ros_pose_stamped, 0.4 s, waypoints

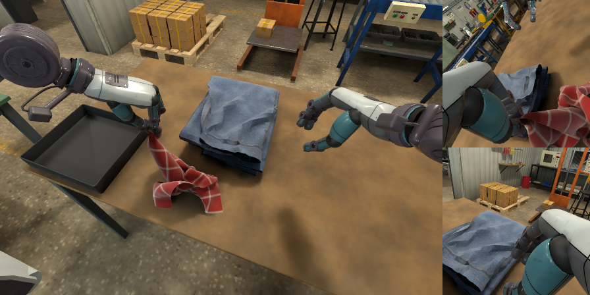R 582 -49 222, 1 46 -89, 94 29 16, 42, tips 21 27 153, 30 89 154, 6 89 154. L 497 314 198, 16 -5 -99, -58 81 -13, 0, tips 21 -49 154, 31 -62 155, 6 -52 150. Base. Head 20 52. Camera 209 26 580, 58 21 -78, 34 -94 0
right_pose: {position: {x: 0.5818, y: -0.0485, z: 0.2220}, orientation: {x: -0.563, y: -0.793, z: -0.193, w: 0.133}}
right_gripper: {position: 0.0421}
right_thumb: {thumb_x: 0.0213, thumb_y: 0.0268, thumb_z: 0.1529}
right_index: {index_x: 0.0298, index_y: 0.0894, index_z: 0.1544}
right_middle: {middle_x: 0.0058, middle_y: 0.0893, middle_z: 0.1543}
left_pose: {position: {x: 0.4969, y: 0.3137, z: 0.1983}, orientation: {x: -0.308, y: 0.948, z: -0.048, w: 0.068}}
left_gripper: {position: 0.0000}
left_thumb: {thumb_x: 0.0210, thumb_y: -0.0495, thumb_z: 0.1539}
left_index: {index_x: 0.0308, index_y: -0.0619, index_z: 0.1547}
left_middle: {middle_x: 0.0059, middle_y: -0.0517, middle_z: 0.1499}
base: {forward: 0.0000, left: 0.0000, turn_left: 0.000}
head: {pan: 0.350, tilt: 0.900}

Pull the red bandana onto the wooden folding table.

right_pose: {position: {x: 0.5818, y: -0.0486, z: 0.2221}, orientation: {x: -0.563, y: -0.793, z: -0.193, w: 0.133}}
right_gripper: {position: 0.0422}
right_thumb: {thumb_x: 0.0214, thumb_y: 0.0267, thumb_z: 0.1529}
right_index: {index_x: 0.0298, index_y: 0.0894, index_z: 0.1540}
right_middle: {middle_x: 0.0059, middle_y: 0.0895, middle_z: 0.1543}
left_pose: {position: {x: 0.4920, y: 0.3030, z: 0.2790}, orientation: {x: -0.330, y: 0.942, z: -0.023, w: 0.057}}
left_gripper: {position: 0.0002}
left_thumb: {thumb_x: 0.0265, thumb_y: -0.0883, thumb_z: 0.1353}
left_index: {index_x: 0.0276, index_y: -0.0356, index_z: 0.1421}
left_middle: {middle_x: 0.0066, middle_y: -0.0480, middle_z: 0.1478}
base: {forward: 0.0000, left: -0.0001, turn_left: 0.000}
